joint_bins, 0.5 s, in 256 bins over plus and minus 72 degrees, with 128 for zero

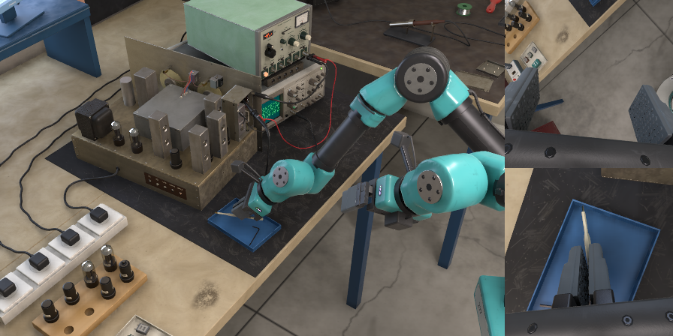R joints 13 41 105 -148 17 -51, 755 -316 48, 69 -7 -72, -9 -100 1, 6. L joints -44 4 120 -29 31 156, 462 6 396, 51 -43 -75, -86 -21 -46, 94. Camera 560 804 1161, 11 -75 -65, -99 -12 -2

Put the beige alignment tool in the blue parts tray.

131 130 129 118 130 136 0 128 128 128 128 128 128 255
